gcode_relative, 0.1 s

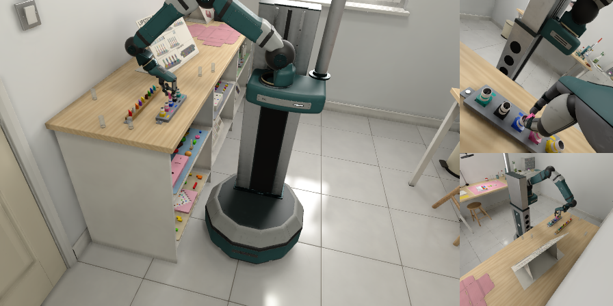R 96 -444 875, -11 3 -99, 1 100 2, 2, tips 15 34 124, 16 58 126, 6 44 68. Base. Camera 1239 57 1526, -77 -14 -62, -23 97 6

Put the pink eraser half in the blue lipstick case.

G91 G1 X-0.5 Y0.2 Z-2.6 A0.0 B0.0 C0.0 S0.0
